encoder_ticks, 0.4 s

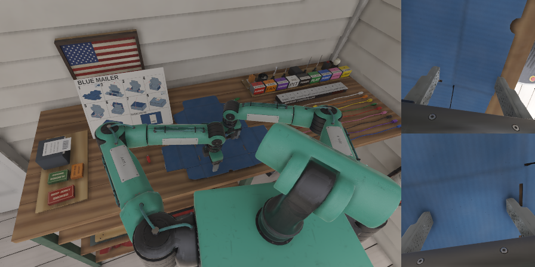R joints 83 24 -96 91 82 -81 59, 600 -59 15, 2 0 -100, 17 -99 0, 106. L joints 84 27 -95 119 79 -86 12, 450 45 55, 5 0 -100, -98 -17 -5, 79. Torso joints 632. Base. Camera -66 179 893, 63 -10 -77, -13 -99 2
2987,2315,957,3084,2978,1129,2718,106,3004,2356,969,3399,2943,1067,2187,79,632,0,0,2048

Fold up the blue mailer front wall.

2977,2307,942,3076,2960,1136,2719,107,2987,2329,918,3466,2808,1055,2296,79,631,0,0,2048
